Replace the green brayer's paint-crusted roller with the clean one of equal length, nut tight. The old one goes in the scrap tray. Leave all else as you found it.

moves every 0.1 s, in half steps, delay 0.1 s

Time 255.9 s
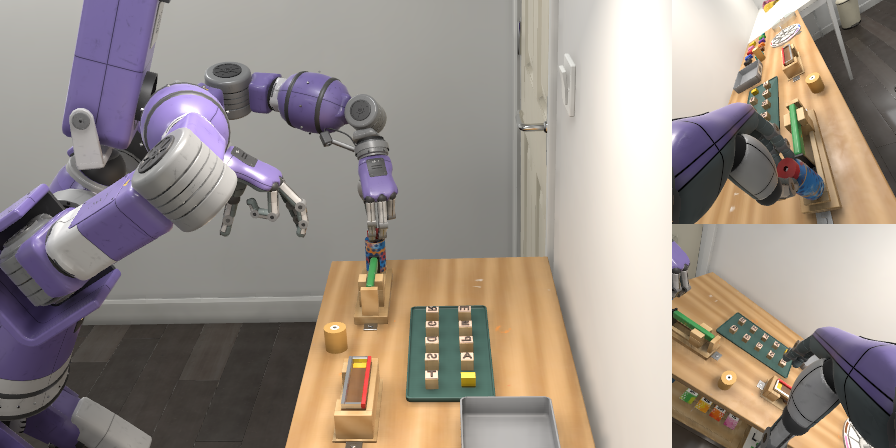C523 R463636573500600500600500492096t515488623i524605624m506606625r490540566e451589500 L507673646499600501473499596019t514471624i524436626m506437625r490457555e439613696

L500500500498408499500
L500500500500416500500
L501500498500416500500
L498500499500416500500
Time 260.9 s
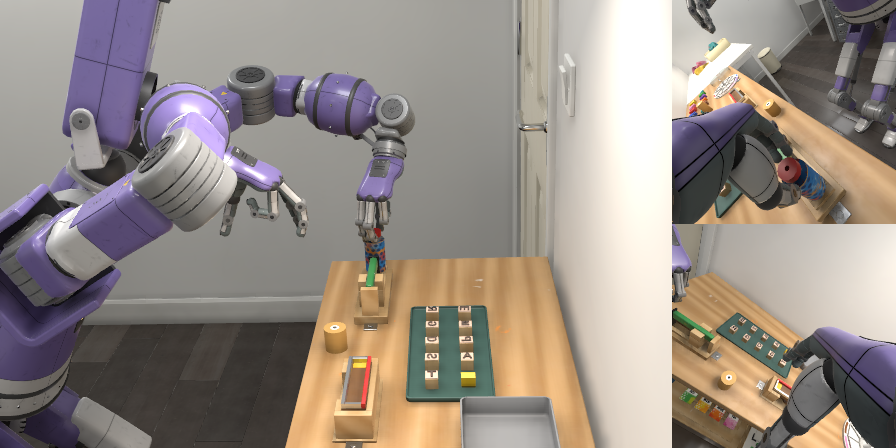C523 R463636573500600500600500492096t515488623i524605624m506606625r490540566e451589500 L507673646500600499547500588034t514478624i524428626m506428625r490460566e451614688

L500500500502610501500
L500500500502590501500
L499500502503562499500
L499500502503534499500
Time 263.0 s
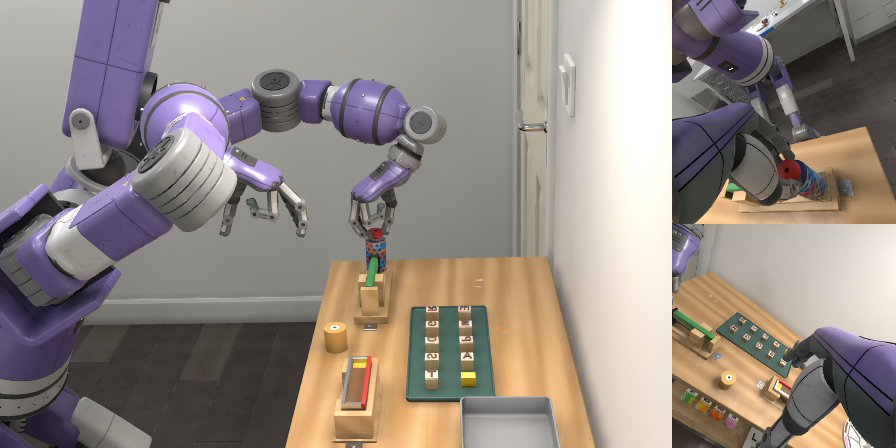C523 R463636573500600500600500492096t515488623i524605624m506606625r490540566e451589500 L507672645500600500596500529020t515473624i524437626m506438625r490460563e465613671

L499500502500438500500r500500497
L502500501500412500500t502487497i499509498m500506498r500499497
L502500501500396500500t503485496i498509497m499507497
L500500500500390500500t504484496i498510497r500499498
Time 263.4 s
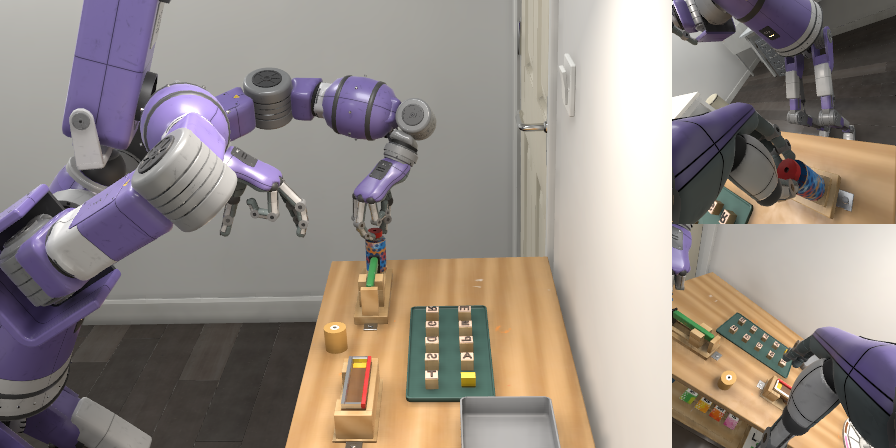C523 R463636573500600500600500492096t515488623i524605624m506606625r490540566e451589500 L507672646500600501571500570019t513472624i524438626m507439625r490459559e460614678

L499500502498388499500r500499498
L499500502499390497500
L500500500499390497500r500499499
L500500500500388500500
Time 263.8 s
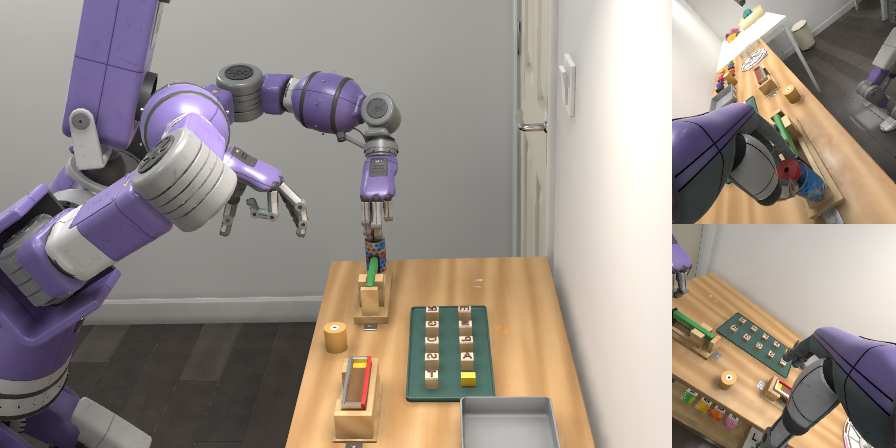C523 R463636573500600500600500492096t515488623i524605624m506606625r490540566e451589500 L507672646500600501502499600018t514472624i524438626m505439625r490458557e446614692

L500500500498394499500
L500500500498406499500
L498500499498410499500
L499500497500416500500t505484495i498511496r500499499
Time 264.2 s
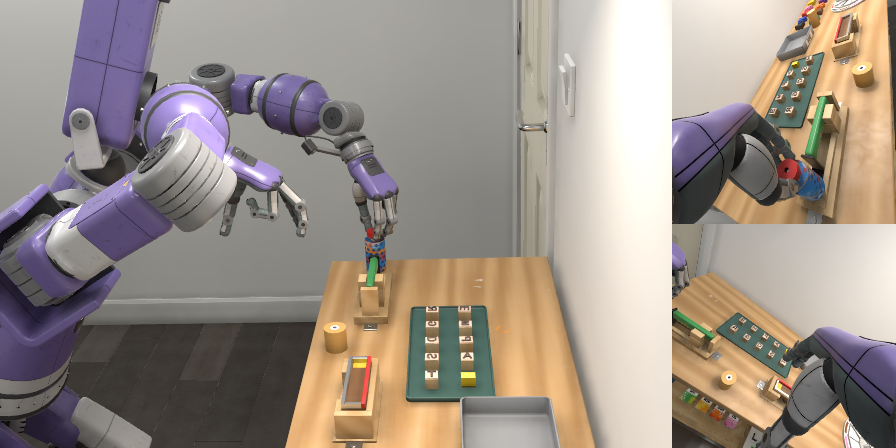C523 R463636573500600500600500492096t515488623i524605624m506606625r490540566e451589500 L507672646500600500436500577018t514472624i524438626m505439625r490458556e431614701

L499500497500418500500
L500500500500416500500
L500500500500412500500
L501500498500406500500e536472477
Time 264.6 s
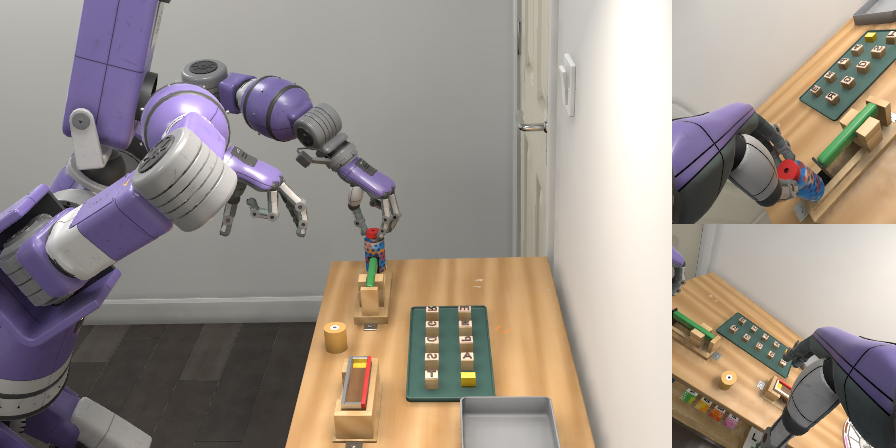C523 R463636573500600500600500492096t515488623i524605624m506606625r490540566e451589500 L507672646500600500404500529018t514473624i524438625m505440625r490457556e427612702

L501500498502398501500
L501500498502390501500
L501500498502388501500
L501500498502388501500e586464421
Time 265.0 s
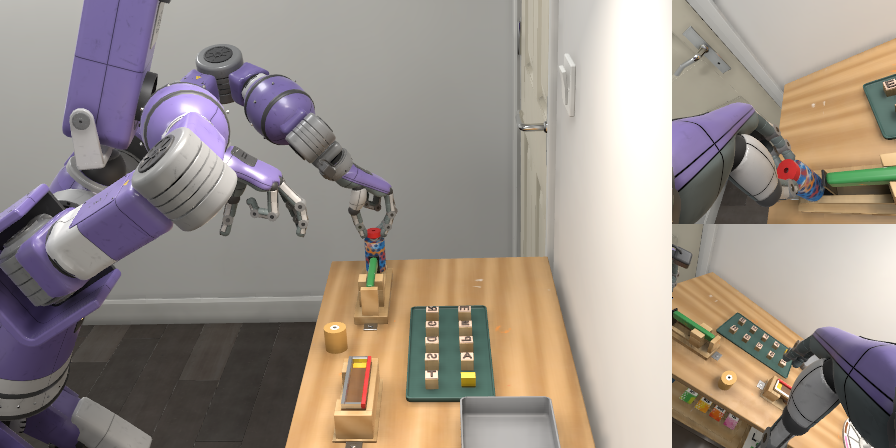C523 R463636573500600500600500492096t515488623i524605624m506606625r490540566e451589500 L507672646500600499409500459018t513472624i524438625m505439625r490457556e437604695

L501500498502386501500
L501500496502392501500e575492423
L499500496502408501500
L499500496501434503500
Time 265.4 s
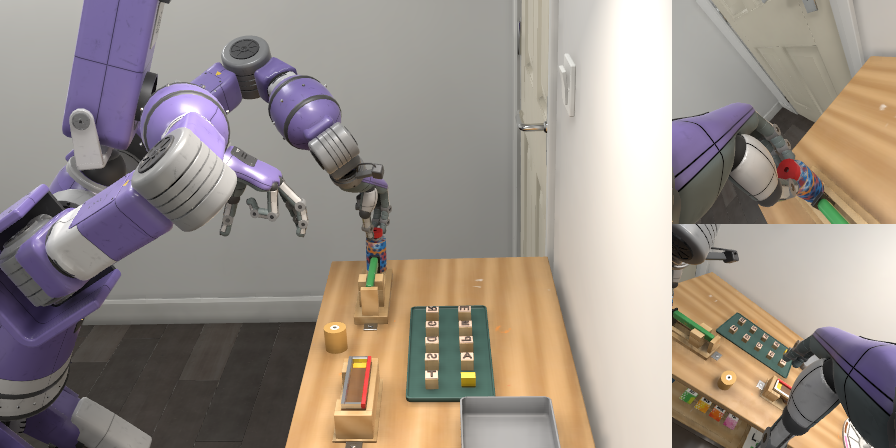C523 R463636573500600500600500492096t515488623i524605624m506606625r490540566e451589500 L507672646501600500462500408018t514472624i524437626m505439625r490457556e453599680

L499500497501464503500
hold
L499500497
Lt505484496i498513496m501505498
